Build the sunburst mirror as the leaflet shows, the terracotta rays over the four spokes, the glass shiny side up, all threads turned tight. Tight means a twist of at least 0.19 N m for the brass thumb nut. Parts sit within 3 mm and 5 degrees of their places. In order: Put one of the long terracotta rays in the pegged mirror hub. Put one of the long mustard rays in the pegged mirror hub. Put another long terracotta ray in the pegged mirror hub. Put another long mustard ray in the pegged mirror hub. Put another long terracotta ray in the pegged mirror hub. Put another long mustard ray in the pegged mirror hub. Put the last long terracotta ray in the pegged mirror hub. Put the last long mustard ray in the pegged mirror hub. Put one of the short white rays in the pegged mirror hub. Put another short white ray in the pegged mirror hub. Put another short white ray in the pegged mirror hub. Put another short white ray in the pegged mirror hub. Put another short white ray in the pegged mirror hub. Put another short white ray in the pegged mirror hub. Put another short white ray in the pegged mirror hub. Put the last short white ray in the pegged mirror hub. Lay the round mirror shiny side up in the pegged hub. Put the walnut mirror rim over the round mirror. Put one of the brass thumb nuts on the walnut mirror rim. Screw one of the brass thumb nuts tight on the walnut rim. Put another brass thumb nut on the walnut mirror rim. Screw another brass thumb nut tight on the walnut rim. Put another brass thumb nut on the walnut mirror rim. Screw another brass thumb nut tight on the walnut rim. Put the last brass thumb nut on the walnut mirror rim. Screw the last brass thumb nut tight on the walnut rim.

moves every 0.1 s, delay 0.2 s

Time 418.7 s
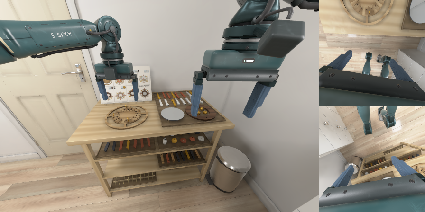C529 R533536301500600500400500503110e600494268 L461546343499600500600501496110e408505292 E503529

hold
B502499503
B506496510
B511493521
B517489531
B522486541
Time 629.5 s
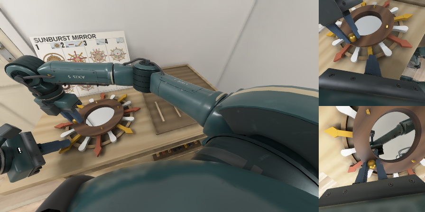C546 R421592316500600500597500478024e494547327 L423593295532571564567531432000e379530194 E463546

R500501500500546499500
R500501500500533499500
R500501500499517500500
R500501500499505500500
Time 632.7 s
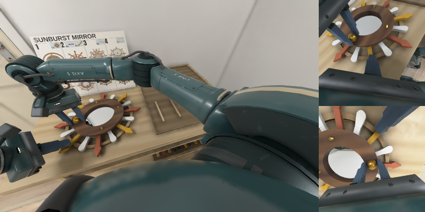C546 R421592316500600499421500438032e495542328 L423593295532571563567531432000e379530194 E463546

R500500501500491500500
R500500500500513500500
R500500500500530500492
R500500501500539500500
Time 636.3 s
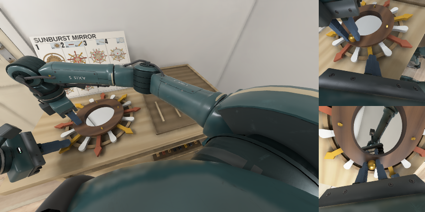C546 R421592316500600500579500438024e495548327 L423593295532571563566531432000e379530194 E463546

hold
hold
hold
R500499500
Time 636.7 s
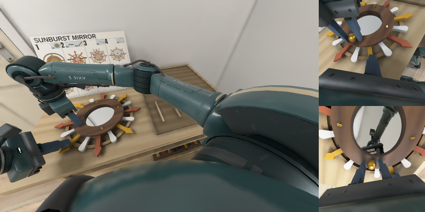C546 R421592316500600500578500437038e495548327 L423593295532571563566531432000e379530194 E463546

R500493500
R503487501
R517484504500498500500
R534484508500495500500e530490525
R549490513500489499500e546483533
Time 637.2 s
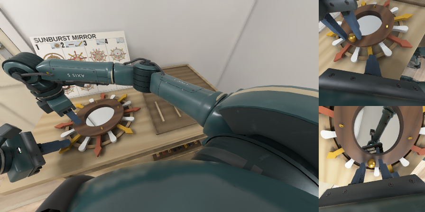C546 R421589317500600500578500437038e495547328 L423593295532570564566531432000e379530194 E463546

R560496515499483499500e555488533
R565500515499478499500
R567501515500474499500
R566501515500472499500
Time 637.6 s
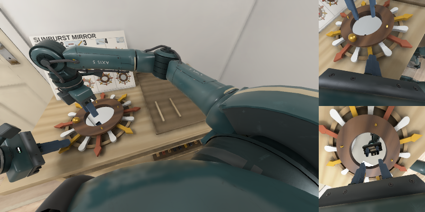C546 R441584321500600500587500450038e513541340 L423592295532570563566531432000e379530194 E463546

R566501516499470499500
R566501516499468499500
R566500516500467499500
R566501515500467499500
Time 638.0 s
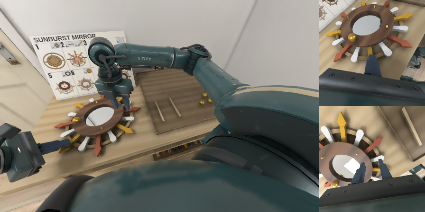C546 R470584328500600500599500489038e541543348 L423593295532571563566531432000e379530194 E463546

R566501515500467499500
R566501516500467499500
R566500516500468500500
R566500516500470500500
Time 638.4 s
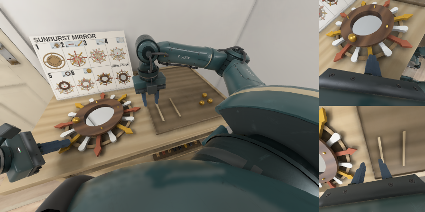C546 R499584335500600500593500538038e572544344 L423593295532571563566531432000e379530194 E463546

R565501515500471499500
R564503515500473499500
R563505515500477499500
R555509514500482499500
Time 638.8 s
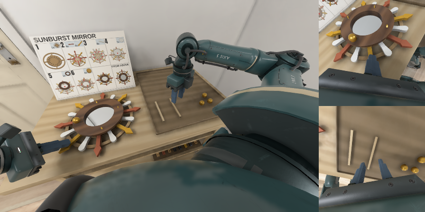C546 R528584341499600500566500575038e601541326 L423593295532571563566531432000e379530194 E463546

R545512511500486500500
R532511508500491500500
R520509505
R510506503 L500504500
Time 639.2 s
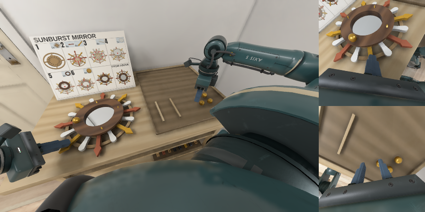C546 R552588347500600500542500591038e616536306 L423593295532571564566531432000e379530194 E463546

R505503502
L500503500
hold
hold
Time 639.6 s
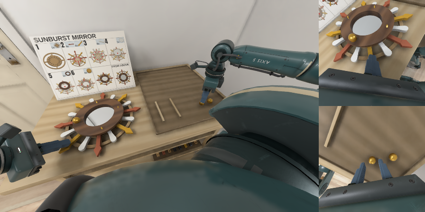C546 R559590348500600500539500592038e618535302 L423593295532570564566531432000e379530194 E463546

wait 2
R499505500500499500496
R499511500
R500515500
R500516500
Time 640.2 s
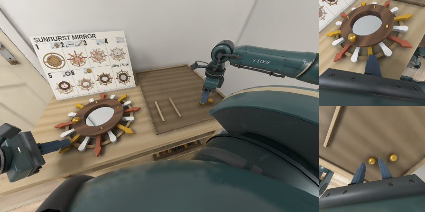C546 R558591349500600500539500592035e618535302 L423593295532571564567531432000e379530194 E463546

R500512500e501504500
R500507500500500500466e500503500
hold
hold
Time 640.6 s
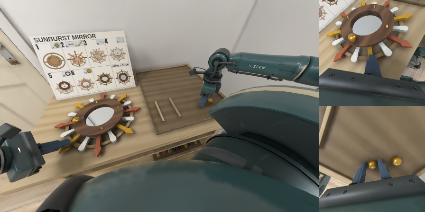C546 R558597348500600500538500592034e618535302 L423593295532571563567531432000e379530194 E463546

hold
R500499500
R500494500
R499486500500499500500
R495474500500494500500
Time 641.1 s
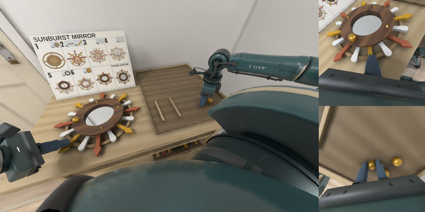C546 R558597348500600500538500592024e618534302 L423592295532571563567531432000e379530194 E463546

R487466499500487500500
R472473497500476499500
R458484495500466499500
R454493495500461500500 L500504500
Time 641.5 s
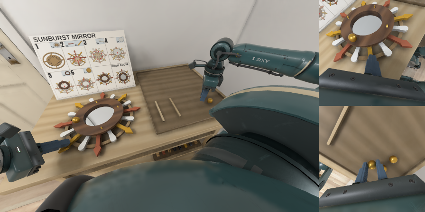C546 R556587348500600500529500596024e617535304 L423592295531571564566531432000e379530194 E463546

R457498495500460500500
R460500495500460500500e473508532 L500503500
R462500496500460500500e473506530
R464500497500460500500e472505527
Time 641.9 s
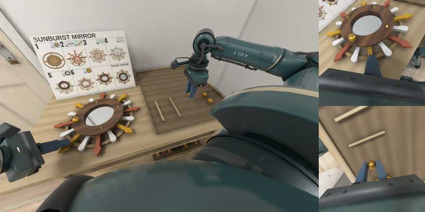C546 R537582346500600500474500596024e607540320 L423592295532570564566531432000e379530194 E463546

R466501496500460500500e470504525
R466500496500460500500
R466499497500460501500 L500504500
R467500497500460501500
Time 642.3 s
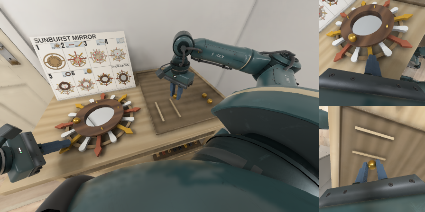C546 R521584344500600500423500563024e594543332 L423593295532571563567531432000e379530194 E463546

R468501496500461500500 L500503500
R467500496500460500500
R466500496500460500500
R465500496500460500500
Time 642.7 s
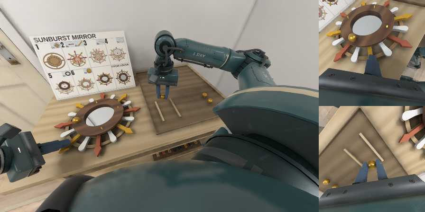C546 R506583342500600500400500507024e580545341 L423593295532571564566531432000e379530194 E463546

R465500496500460500500e465499510
R464500496500460500500e465496508
R462499496500460501500e463492506
R459499496500460501500e460492504
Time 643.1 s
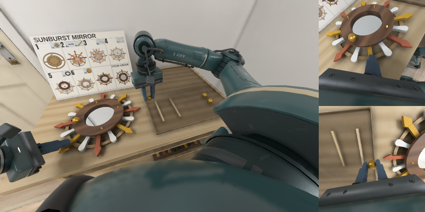C546 R491583341500600499414500448024e564546346 L423592295532571563566531432000e379530194 E463546

R456500495501461500500e456494502
R456502495501465500500
R458503495500470501500 L500504500
R467504496500480501500
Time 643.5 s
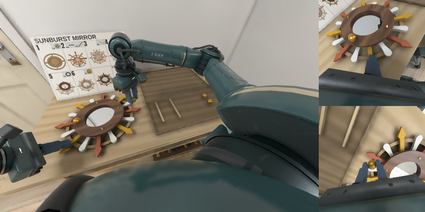C546 R473584339500600499459500409024e546544348 L423593295531571563567531432000e379530195 E463546

R477504498500490501500 L500503500
R487504500
R495503500500499500500
hold
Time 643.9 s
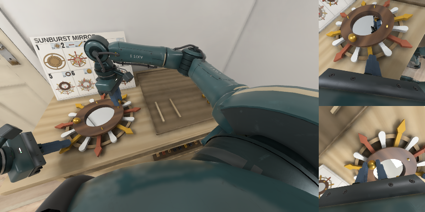C546 R458585337500600499490499401024e532544347 L423593295532570564567531432000e379530194 E463546

R500501500
hold
R500500500
hold
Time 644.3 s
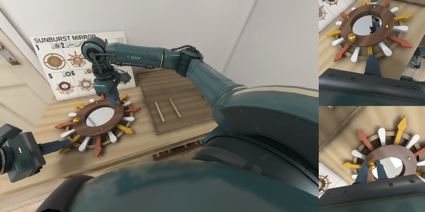C546 R457586337500600500491500400024e531544346 L423593295532571563567531432000e379530194 E463546

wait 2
R500504499
R501508499500500499500
R502509499
R501507500
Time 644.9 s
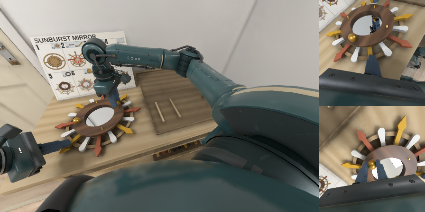C546 R457587336500600499491500400024e531544346 L423593295532571563567531432000e379530194 E463546

R500506500
R499505500
hold
R500501500
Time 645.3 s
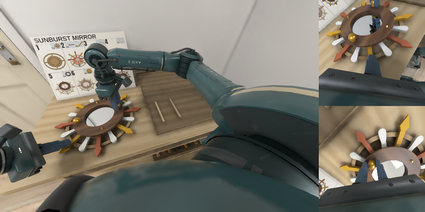C546 R458590336501600500491500400024e531546346 L423593295532571563567531432000e379530194 E463546

hold
hold
R499500500500512500500
R499500500500526500500
R499500500500541500500
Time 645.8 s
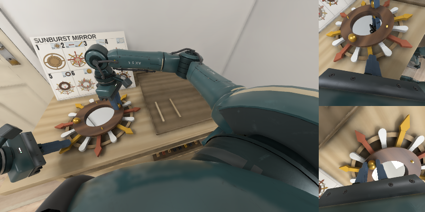C546 R458591336501600500488500401024e531546346 L423593295532571563567531432000e379530194 E463546

R500500500500552500500
R500500500500556500500
R500500501500557500500
R500500501500558500500
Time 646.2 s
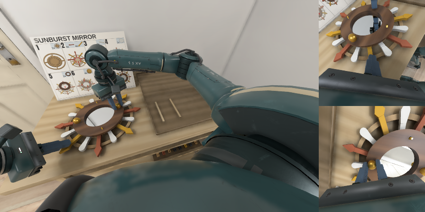C546 R458591336500600499430500429024e531547346 L423593295532570564567531432000e379530194 E463546

R500500501500558500500
R501500501500558499500
R501500501500558499500
R501500501501558499500
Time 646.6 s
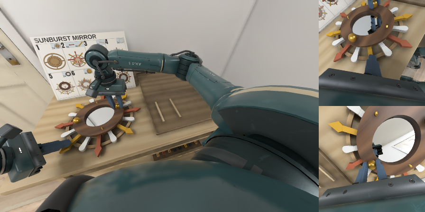C546 R457591336500600499400500508024e531548346 L423593296532570564567531432000e379530195 E463546

R502500501500558499500
R502500501500558499500
R502500501500558499500
R502500501500558499500
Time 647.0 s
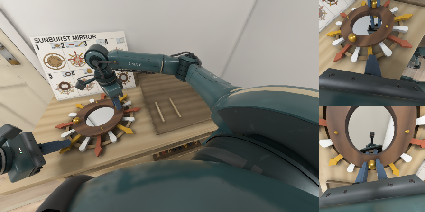C546 R457591336500600499443500582024e531549346 L423593296532570564566531432000e379530194 E463546

R502500501500558499500
R501500500500558499500e500493501
R501500500500558499500
R501500500500558499500e501494501
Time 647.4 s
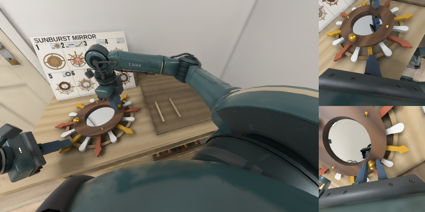C546 R457591336500600500526500596024e531550346 L423593296532570564566531432000e379530194 E463546

R501500499500558499500
R501501499500558499500
R500501499499557500500
R500501499499557500500
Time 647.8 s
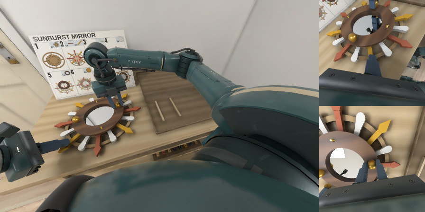C546 R458589336500600500591500541024e531546346 L423592295532571563567531432000e379530194 E463546

R500501499500558499500
R499501499500558499500
R499501499500555500500
R498501499499545500500 L500504499
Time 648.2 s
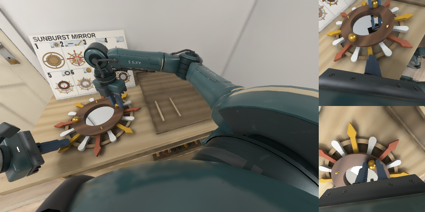C546 R458590336501600500590499456024e531547346 L423592295531571564566531432000e379530194 E463546

R498501499499533500500
R498500499500518500500
hold
hold
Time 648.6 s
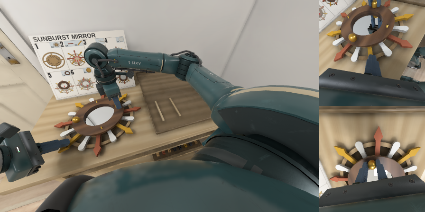C546 R458590336501600500549499413024e531548346 L423592296531570564566532432000e379530194 E463546

R500500500500500500500
hold
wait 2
R498500500500487501510
R498501500499473501508 L500503499
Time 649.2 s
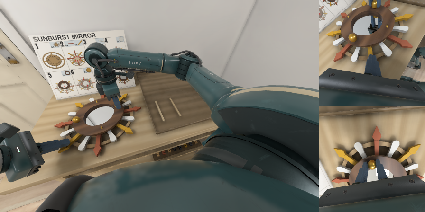C546 R458590336501600500547499412024e531548346 L423592295532570564567532432000e379530194 E463546

R499501500499459500500
R499500500500448500500 L500504499
R499500500500444500500
R500500500500443500500
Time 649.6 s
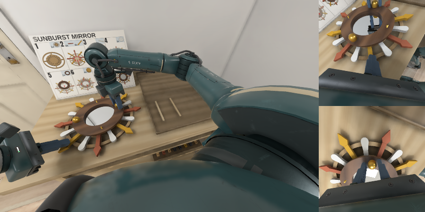C546 R458590336501600499582499443032e531548346 L423592295532570564567531432000e379530194 E463546

R500500500500442500500
R500500501500442501500
R500500500500442501500
R500500500500442500500
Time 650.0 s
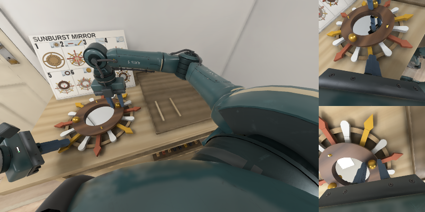C546 R457590336501600500596499526032e531547346 L423592296532570564567532432000e379530194 E463546

R500500500500442500500
R500501500500443500500
R500501500500443500500
R499500500500442500500
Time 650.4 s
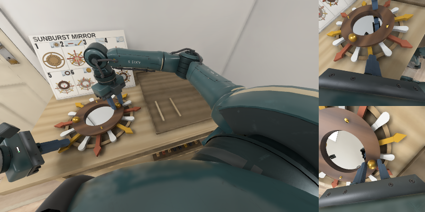C546 R458590336500600500542500591032e531546346 L423592296532570564567532432000e379530194 E463546

R499500500499442500500
R500500500499442500500
R500500500500442500500
R500500501500442500500
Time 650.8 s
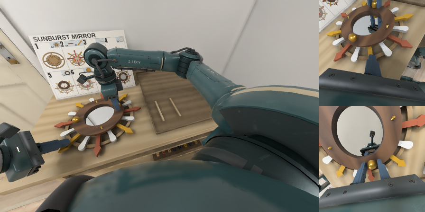C546 R457590336501600500457501590032e531546346 L423592296532570564567532432000e379530194 E463546

R499500500500443500500
R500500500500443500500
R500500500500442500500
R500500501499442500500
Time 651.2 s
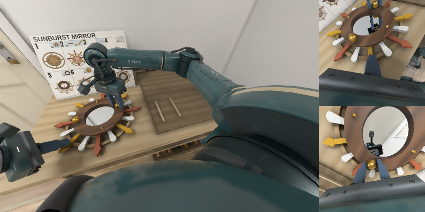C546 R457590336500600500403500525032e531545346 L423592296532570564567532432000e379530194 E463546

R500500500499442500500
R500501500500442500500
R500501500500443500500
R500500500500445500486
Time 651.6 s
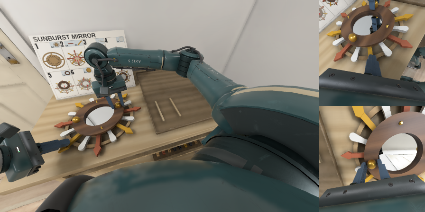C546 R458590336500600499419500441032e531545346 L423592295532570564567532432000e379530194 E463546

R499500500500454500500
R499500500500469500500
R499500500500495500500
R499500500500519500500
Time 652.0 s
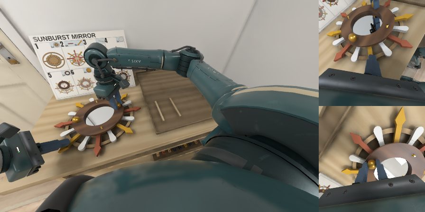C546 R458590336501600500480500402024e531544346 L423592296531570564567532432000e379530194 E463546

R499500500500539500500
R499500500500552500490
R499500500500557500500
R499500500500558500500e500499500
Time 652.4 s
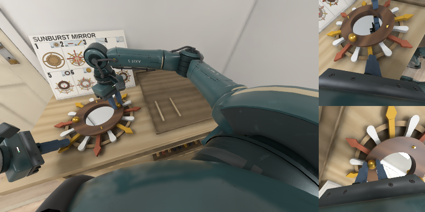C546 R458590336501600500447500415024e531544346 L423592295531570564567532432000e379530194 E463546

R499500500500558500500
R499500500500559500500
R499500500500559500500
R499500500500558500500
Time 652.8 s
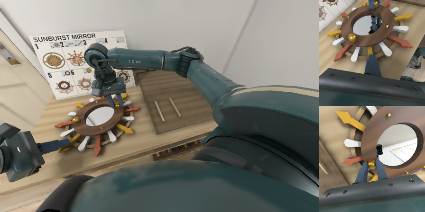C546 R458590336500600499401500486024e531545346 L423592295531570564567532432000e379530194 E463546

R499500500500558500500
R499500500500558499500
R499500500500558499500
R499500500500558500500
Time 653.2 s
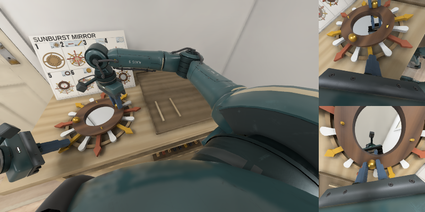C546 R458590336500600500426500567024e531546346 L423592295531570564567532432000e379530194 E463546

R499500500500559500500
R499500500500559500500
R499500500500558500500
R499501500500557500500
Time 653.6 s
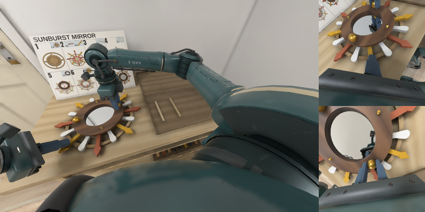C546 R458590336500600500505500600024e531546346 L423592295532570564567532432000e379530194 E463546

R499501500500558500500
R499501500500558499500e499498500
R499501500500558499500
R499501500501558500500
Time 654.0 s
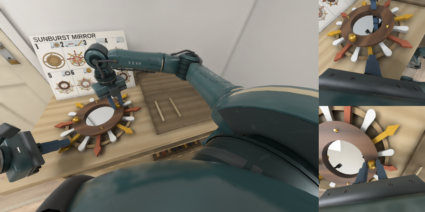C546 R458590336500600500580500560024e531547346 L423592296531570564567532432000e379530194 E463546

R499501500501557500500 L500503499
R499501500500557499500
R499501500500558500500
R499501500500556500500 L500504499
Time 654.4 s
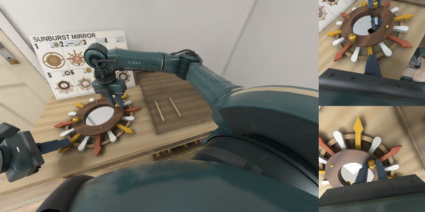C546 R458590336500600500597499477024e531547346 L423592295531570564567532432000e379530194 E463546

R499501500500546500500
R499501500500533500500
R499500500500518500500
hold
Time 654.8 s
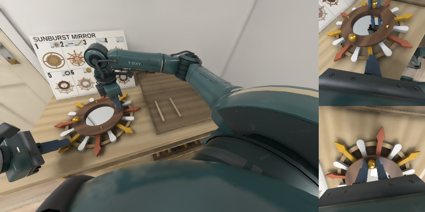C546 R458590336501600500555499417024e531548346 L423592296531570564567532432000e379530194 E463546

hold
R499500500500487500510
R499500500500473500508
R500501500500459500500
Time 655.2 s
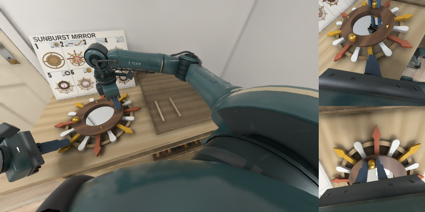C546 R458590336500600500548499413025e531548346 L423592295531570564567532432000e379530194 E463546

R500501501500448500500
R500500501500443500500
R500500500500442500500
R500500500500442500500
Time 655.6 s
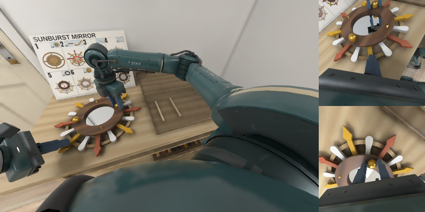C546 R457590336501600500592499461032e531548346 L423592296532570564567532432000e379530194 E463546

R500500500500442500500
R500500501500442500500
R500500500500442500500
R500501500500443500500
